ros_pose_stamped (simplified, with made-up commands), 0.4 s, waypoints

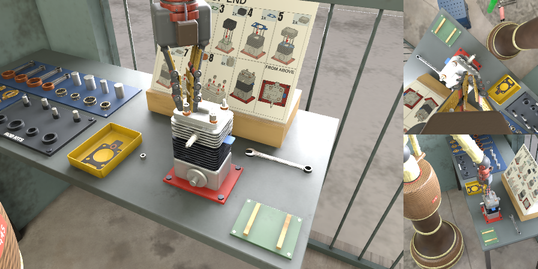R 530 166 226, 0 0 -100, -100 3 0, 12. Camera 403 -329 542, 24 75 -62, 95 -31 -1
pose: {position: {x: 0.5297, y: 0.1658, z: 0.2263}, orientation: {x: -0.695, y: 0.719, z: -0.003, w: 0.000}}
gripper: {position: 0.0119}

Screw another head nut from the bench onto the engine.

pose: {position: {x: 0.5289, y: 0.1680, z: 0.2257}, orientation: {x: -0.410, y: 0.912, z: -0.003, w: 0.002}}
gripper: {position: 0.0269}
